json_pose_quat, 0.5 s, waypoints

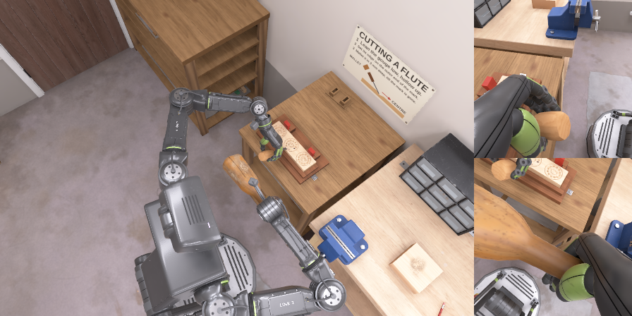R 296 47 1049, -43 10 -90, 89 21 -40, 0, tips 13 52 118, 20 40 121, 5 35 118, -11 44 118, -28 47 108. L 415 264 987, -43 -29 -85, -70 71 11, 23, tips -16 -26 117, 21 -60 123, 5 -68 126, -10 -76 122, -27 -74 109. Base. Camera 107 -254 2278, 14 39 -91, 93 -37 -2
{"right": {"position": [0.296, 0.047, 1.049], "rotation": [0.202, -0.620, -0.752, 0.098], "gripper": 0.000, "thumb": [0.013, 0.052, 0.118], "index": [0.020, 0.040, 0.121], "middle": [0.005, 0.035, 0.118], "ring": [-0.011, 0.044, 0.118], "little": [-0.028, 0.047, 0.108]}, "left": {"position": [0.415, 0.264, 0.987], "rotation": [0.267, 0.378, -0.885, 0.050], "gripper": 0.023, "thumb": [-0.016, -0.026, 0.117], "index": [0.021, -0.060, 0.123], "middle": [0.005, -0.068, 0.126], "ring": [-0.010, -0.076, 0.122], "little": [-0.027, -0.074, 0.109]}, "base": [0.000, 0.000, 0.000]}

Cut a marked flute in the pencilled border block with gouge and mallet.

{"right": {"position": [0.296, 0.048, 1.051], "rotation": [0.211, -0.617, -0.753, 0.089], "thumb": [0.018, 0.078, 0.103], "index": [0.017, 0.019, 0.107], "ring": [-0.011, 0.043, 0.119]}, "left": {"position": [0.413, 0.265, 0.987], "rotation": [0.272, 0.382, -0.882, 0.048], "gripper": 0.008, "thumb": [0.004, -0.063, 0.106], "index": [0.020, -0.045, 0.117], "middle": [0.005, -0.054, 0.121], "ring": [-0.010, -0.072, 0.122], "little": [-0.028, -0.069, 0.109]}}
